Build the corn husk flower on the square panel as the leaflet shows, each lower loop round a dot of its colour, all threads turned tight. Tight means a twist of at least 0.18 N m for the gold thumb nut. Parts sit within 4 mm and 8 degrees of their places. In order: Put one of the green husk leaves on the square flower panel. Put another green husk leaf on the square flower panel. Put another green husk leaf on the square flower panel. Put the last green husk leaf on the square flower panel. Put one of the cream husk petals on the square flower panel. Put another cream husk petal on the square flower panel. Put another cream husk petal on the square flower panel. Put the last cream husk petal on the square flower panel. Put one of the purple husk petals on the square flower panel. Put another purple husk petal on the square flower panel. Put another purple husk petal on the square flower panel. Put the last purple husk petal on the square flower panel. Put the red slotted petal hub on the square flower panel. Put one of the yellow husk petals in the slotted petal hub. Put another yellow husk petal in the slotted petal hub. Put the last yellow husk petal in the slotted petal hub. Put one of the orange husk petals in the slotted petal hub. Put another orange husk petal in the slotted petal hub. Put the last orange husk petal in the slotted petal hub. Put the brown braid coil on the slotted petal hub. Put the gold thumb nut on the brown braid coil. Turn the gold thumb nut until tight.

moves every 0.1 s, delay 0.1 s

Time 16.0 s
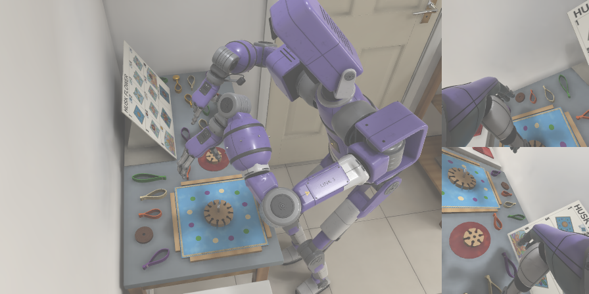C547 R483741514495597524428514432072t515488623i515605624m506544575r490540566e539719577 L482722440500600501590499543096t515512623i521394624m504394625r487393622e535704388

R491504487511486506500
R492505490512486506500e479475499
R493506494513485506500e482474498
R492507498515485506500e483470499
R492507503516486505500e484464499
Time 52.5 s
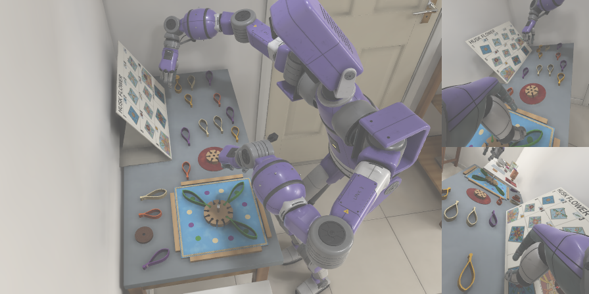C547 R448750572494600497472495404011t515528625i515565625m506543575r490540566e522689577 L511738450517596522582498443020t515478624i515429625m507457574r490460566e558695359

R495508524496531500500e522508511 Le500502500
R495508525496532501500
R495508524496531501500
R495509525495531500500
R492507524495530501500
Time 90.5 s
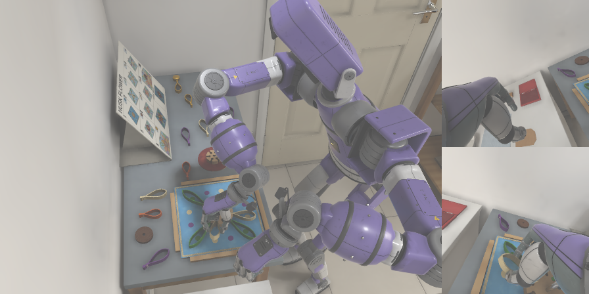C547 R494761407497597475400500510014t515527625i515568626m506544563r490542556e491681476 L517721356500600500590500544020t515478624i515429625m507457574r490460566e610684344

hold
R501502501500500501500
R501503501501500502500
R501504500
R500505500
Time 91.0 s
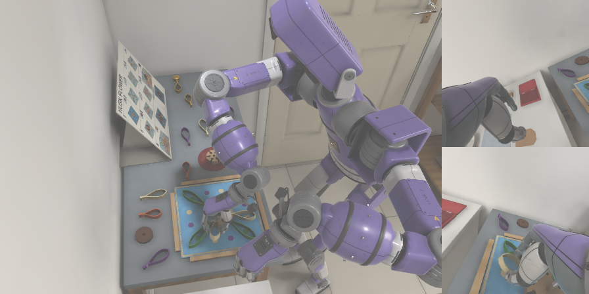C547 R494762407495597476401498510014t515527625i515568626m506544563r490542556e491682475 L517721356500600499590500544020t515478624i515429625m507457574r490460566e610684344

R500504501
R500503502502500500500
R500504500506500499500
R500507496510500499500
R500509495512500499500
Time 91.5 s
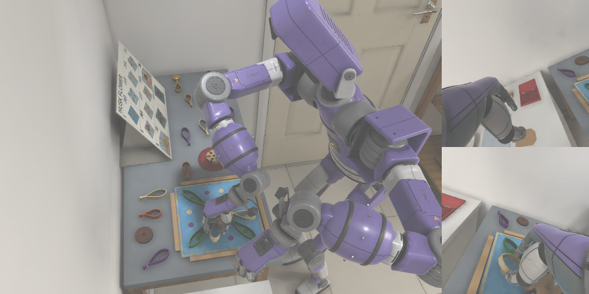C547 R494764407496598482401498510014t516527625i515568626m506544563r490542556e492683474 L517721356500600499590500544020t515478624i515429625m507457574r490460566e610684344

R499509496511500499500e507511487
R499509497509500499500e505515491
R500509498506500499500e504514493
R500508499503500500500e502512497
R500506499e500511501
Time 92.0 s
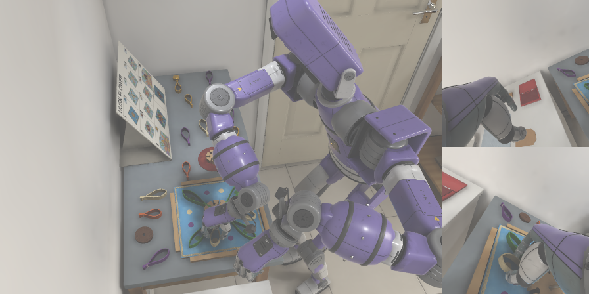C547 R494769406498600498400498510014t516527625i515568626m506544563r490542556e495688468 L517721356500600499590500544020t515478624i515429625m507457574r490460566e610684344

R500503500e500507501
R500501500500500500500
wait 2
Rt501507498i500492498
Rt500502500i500497500
Rt500499500i500501500
Rt500499500i501501500
Rt500498500i500502500
Rt500498500i500502500
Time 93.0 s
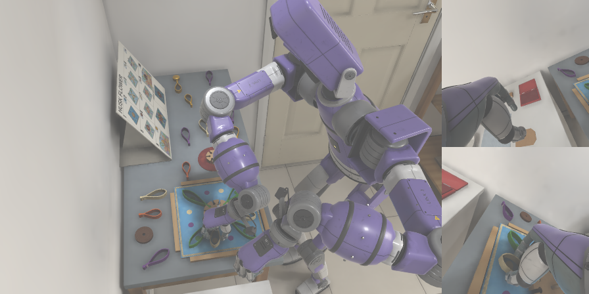C547 R494770406498600499400498510016t515526625i515569626m506544563r490542556e495691468 L517721356500600500590500544020t515478624i515429625m507457574r490460566e610684344

Rt500494500i500505500m500500502r500499501
Ri500503500m500499506r500499505
Rt500495499m500500506r500498506
Rt500497499i500499499m500500506r500498506
Rt500499500m500500505r500499505
R500496500t500501500m500500504
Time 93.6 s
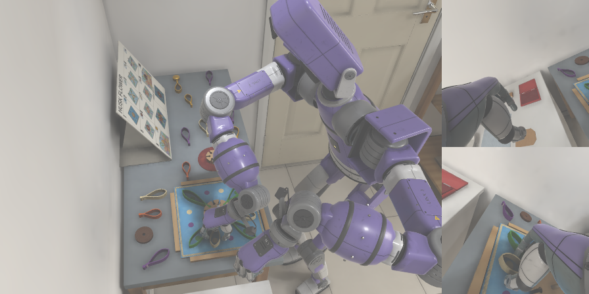C547 R494771406498600499400498510025t515519624i515573626m506544569r490540562e495691468 L517721356500600499590500544020t515478624i515429625m507457574r490460566e610684344

R500492500
R500487500t500502500m500500502
R500483501500501500500t500501500i500501500r500500501
R497482508500505500500t500500501
R495485518501511500500t500499500
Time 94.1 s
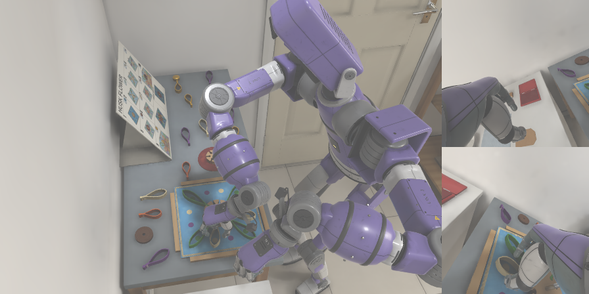C547 R494765406498600498401498510023t515520624i515573625m506543574r490540565e495688468 L517721356500600500590500544020t515478624i515429625m507457574r490460566e610684344

R491490532500520500500
R488495544500528499500
R486498551501532499500
R485499553501533500500
R485499554501533500500e489491530
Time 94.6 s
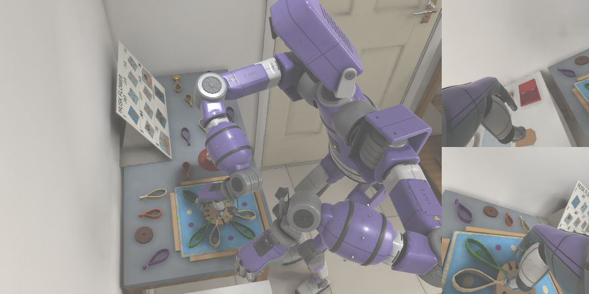C547 R489760422498600499410499543024t515520624i515574625m506543574r490540566e489686479 L517721356500600500590500544020t515478624i515429625m507457574r490460566e611684344

R486499554501534499500e492480527
R486498554501535499500e493479530
R488499554500534499500e494484533
R490500555500534500500e494493539
R491499556501534500500e495499545
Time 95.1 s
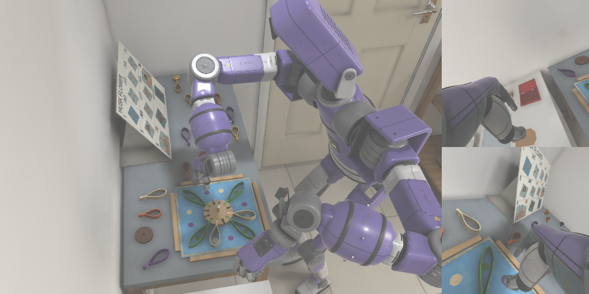C547 R482760454499600500457499591024t515519624i515574625m506543574r490540566e485679496 L517721356500600500590500544020t515478624i515429625m507457574r490460566e611684344

R494500556501534499500e498501547
R495500554500533499500
R497502554500533499500
R499502555501534499500
R500501556501534500500
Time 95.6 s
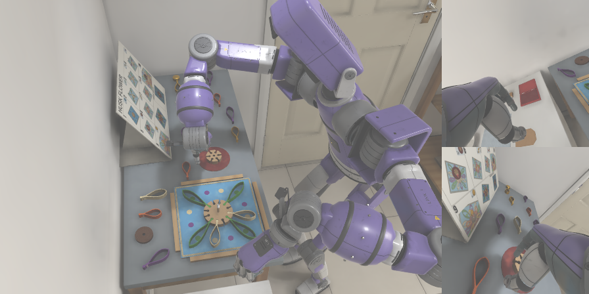C547 R479760484500600500519500598024t515519624i515574625m506543574r490540566e485680522 L517721356500600500590500544020t515478624i515429625m507457574r490460566e611684344

R501501556500533500500
R502502556500533500500
R503502556500533500500
R503502555500533500500
R502502551500531500500
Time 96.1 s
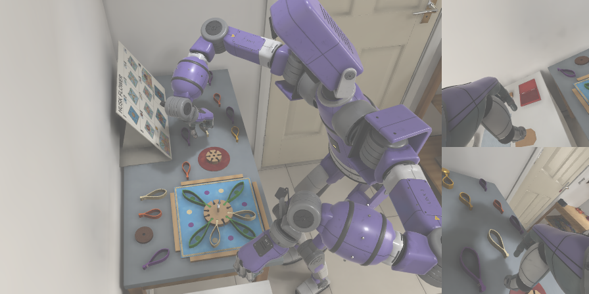C547 R480760514500600500574500567024t515519624i515574625m506543574r490540566e496683552 L517721356500600500590500544020t515478624i515429625m507457574r490460566e611684344

R501506541500525499500
R500509528501516500500
R499506513501508500500
hold
R500500500
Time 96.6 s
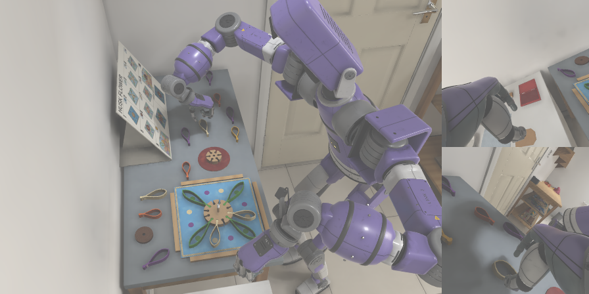C547 R480763533500600500594500533024t515519624i515574625m506543574r490540566e507686565 L517721356500600500590500544020t515478624i515429625m507457574r490460566e611684344

hold
R500502500
R500510500
R499517500t500503500i500498500
R499519500t500505500i500496500
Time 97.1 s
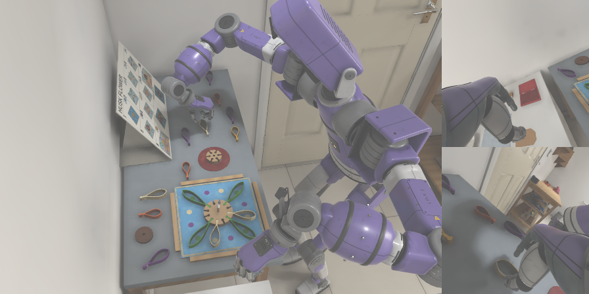C547 R480766533500600500594500533024t515519624i515574625m506543574r490540566e506687565 L517721356500600499590500544020t515478624i515429625m507457574r490460566e610684344

R500517500
R500510500t500504500i500496500
Rt500504500i500496500
Ri500496500
Rt499500500i500499500
Rt500504499i500496499m500500499r500500499
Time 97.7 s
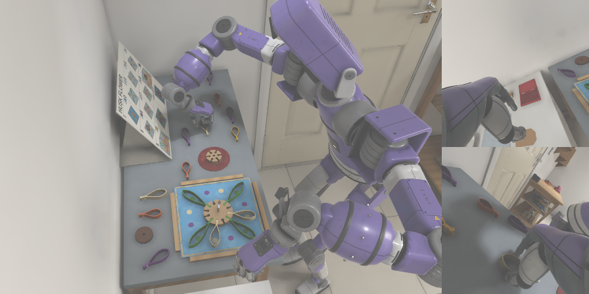C547 R480772533500600500594500533016t515525624i515569625m506543574r490540566e504689563 L517721356500600499590500544020t515478624i515429625m507457574r490460566e610684344

Rt501508498i501492498m500500497r500500497
R500498500
R500488499t501508498i501492498m500500497r500500497
R500478496500499500500m500500497r500500497
R499475481501494501500m500500497e494490494
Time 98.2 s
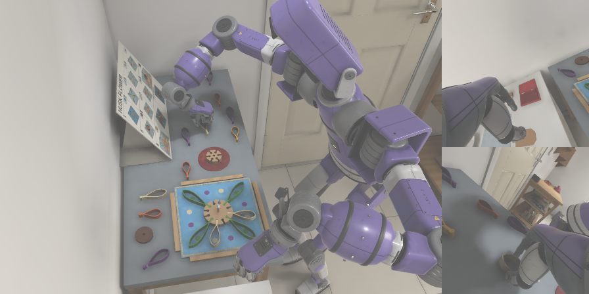C547 R480770533500600500594500533015t515526624i515568625m507544571r490540563e505688563 L517721356500600500590500544020t515478624i515429625m507457574r490460566e610684344

R498477464503489501500m500500497r500500497
R497483450504485501500
R497488442504482501500m500500497r500501497
R498492440503481502500
R497493440503481503500m500500497r500501498e473492443
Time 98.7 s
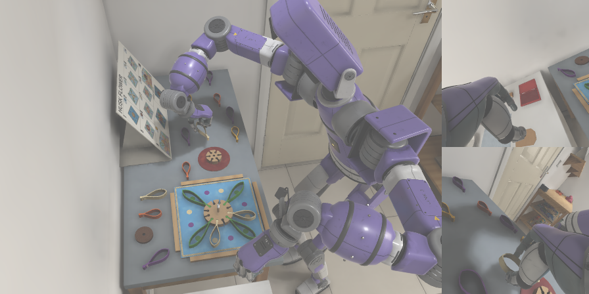C547 R479759513498600505585499553014t515526624i515568625m507544567r490540559e495683550 L517721356500600499590500544020t515478624i515429625m507457574r490460566e610684344

R497494440503481503500e478491441
R497494441503481503500m500501498r500501499e484493441
R498495441502481503500
R498496439502481503500
R498498441502481504500m500501499r500501499
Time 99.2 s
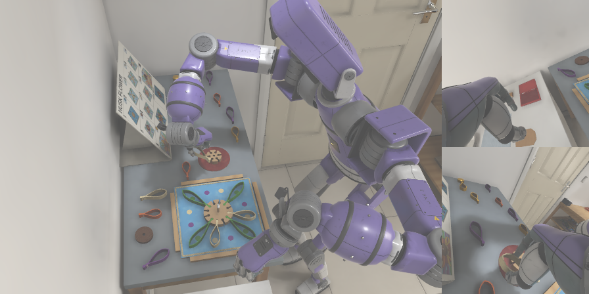C547 R477756484490599509563499578015t515526624i515568625m507544564r490542557e484680518 L517721356500600499590500544020t515478624i515429625m507457574r490460566e610684344

R497499441501481504500
R497499441501481504500e510499440
R497499442501481505500e515497442
R498502443501481505500e519501444
R498507449500483504500
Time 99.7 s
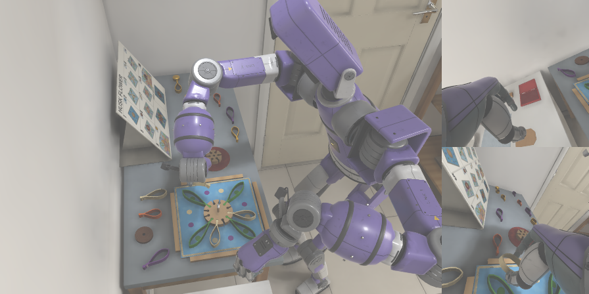C547 R475755448480598507528499596015t515526624i515568625m507545563r490543556e487680484 L517721356500600499590500544020t515478624i515429625m507457574r490460566e610684344

R498513463500488503500
R498518481500493502500
R498513493
R499504499499499501500
hold
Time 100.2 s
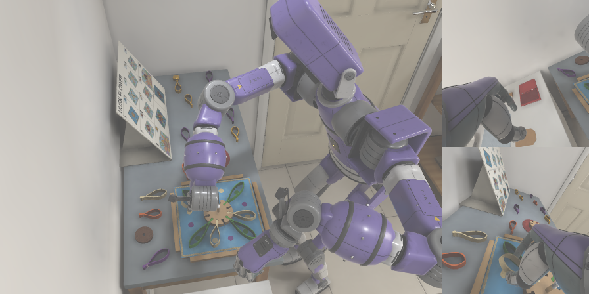C547 R474761431475597504510498600015t515526624i515568625m507545563r490543556e495686468 L517721356500600499590500544020t515478624i515429625m507457574r490460566e610684344

R500500500
R500501500
R499504500500500499500
R499507500
R501506499501500499500
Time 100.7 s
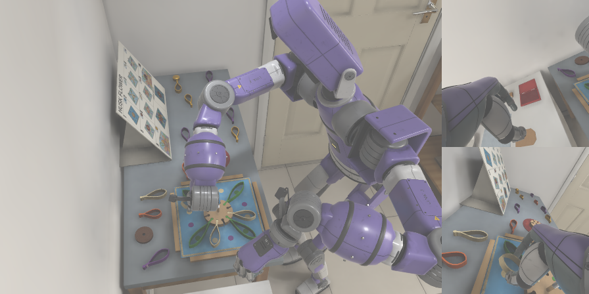C547 R474761431475597503509499600015t515526624i515568625m507545563r490543556e495686469 L517721356500600499590500544020t515478624i515429625m507457574r490460566e610684344

R502505499501500498500
R499505500499500494500
R496507501499500489500
R495509501499500488500
R496510500499500489500
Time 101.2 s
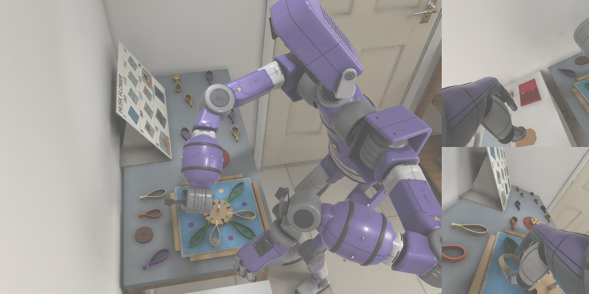C547 R473765431484599503509498600015t515526624i515568625m507545563r490543556e495689468 L517721356500600499590500544020t515478624i515429625m507457574r490460566e610684344

R497509500499500491500
R498509500499500494500
R499507500499500497500e500511500
R500506500e500509501
Re500505500
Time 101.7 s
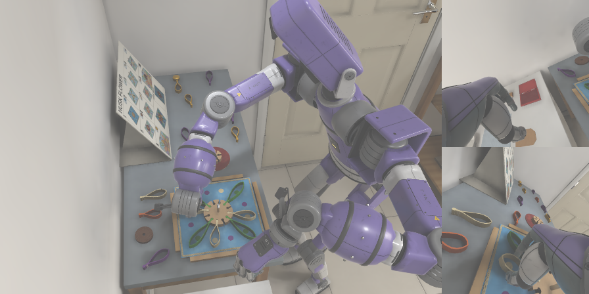C547 R473770431499600502509499600015t515526624i515568625m507545563r490543556e496695468 L517721356500600499590500544020t515478624i515429625m507457574r490460566e610684344

R500501500
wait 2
Rt500506499i501494499
Rt500502500i500498500
Rt500499500i500501500
Rt500499500i500501500
Rt500498500i500502500
Rt500498500i500502500
hold
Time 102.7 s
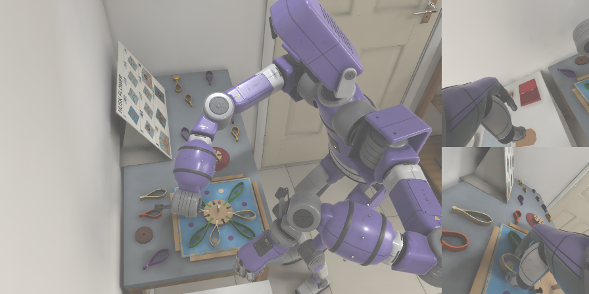C547 R473771431499600501509499600019t515524624i515570625m507545563r490543556e496696468 L517721356500600499590500544020t515478624i515429625m507457574r490460566e610684344

Rt500498500m500499503r500499502
Rt500498500i500501500m500499506r500499505
R500496500i500501500r500499506
R500492500m500500506r500499506
R500487500t500499500i500501500m500500505r500499505
R499484501t500498500i500502500m500499505r500499504
